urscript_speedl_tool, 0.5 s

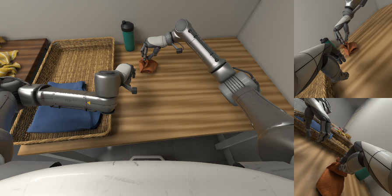R -7 488 566, -40 92 1, -91 -40 3, 0, tips 17 40 135, 24 55 136, 6 55 136, -11 51 132. L -82 498 411, 5 97 25, -20 26 -95, 38, tips 14 -23 134, 25 -77 135, 7 -78 135, -11 -78 132. Base. Head 0 58. Camera 1361, 0 85 52, 100 0 0

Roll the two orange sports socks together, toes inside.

speedl(in_tool([-0.005, -0.044, -0.008, -0.17, -0.04, 0.06]), a=5) # right
rq_move(255) # right
set_thumb([0.000, 0.000, 0.000]) # right
set_index([0.000, 0.000, 0.000]) # right
set_middle([0.000, 0.000, 0.000]) # right
set_ring([0.000, 0.000, 0.000]) # right
speedl(in_tool([0.000, 0.000, 0.000, 0.00, 0.00, 0.00]), a=5) # left
rq_move(161) # left
set_thumb([0.000, 0.000, 0.000]) # left
set_index([0.000, 0.000, 0.000]) # left
set_middle([0.000, 0.000, 0.000]) # left
set_ring([0.000, 0.000, 0.000]) # left
set_base([0.000, 0.000, 0.000])
set_head([0.00, 0.00])
